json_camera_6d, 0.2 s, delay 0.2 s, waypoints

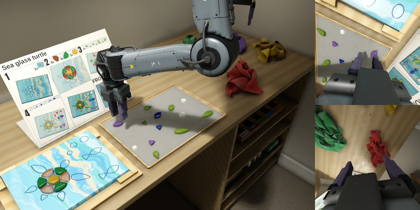R 339 -363 1221, 1 79 61, 95 18 -24, 94. L -135 31 1003, 6 82 57, -82 -29 50, 32. Base. Camera 708, -1 -80 -61
{"right": {"position": [0.339, -0.363, 1.221], "rotation": [0.301, -0.580, 0.757, 0.954, 0.178, -0.243], "gripper": 0.094}, "left": {"position": [-0.135, 0.031, 1.003], "rotation": [-0.572, 0.494, -0.655, -0.818, -0.288, 0.498], "gripper": 0.032}, "base": [0.000, 0.000, 0.000]}

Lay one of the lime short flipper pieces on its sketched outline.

{"right": {"position": [0.339, -0.362, 1.221], "rotation": [0.300, -0.581, 0.757, 0.954, 0.177, -0.242], "gripper": 0.094}, "left": {"position": [-0.053, -0.014, 1.099], "rotation": [-0.818, 0.352, -0.456, -0.576, -0.485, 0.659], "gripper": 0.032}, "base": [0.000, 0.000, 0.000]}
